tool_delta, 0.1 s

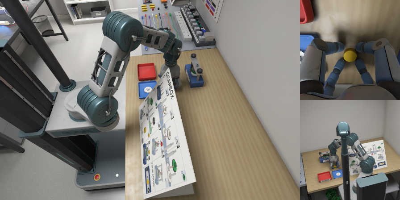R 75 683 621, 0 100 0, 77 0 -64, 44, tips 0 -31 157, 31 0 157, 0 31 157, -31 0 157. Base. Camera 1553, -4 80 60, 100 5 0

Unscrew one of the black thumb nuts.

R500500495500500500499t500501500m500500500r499500500 B500500500
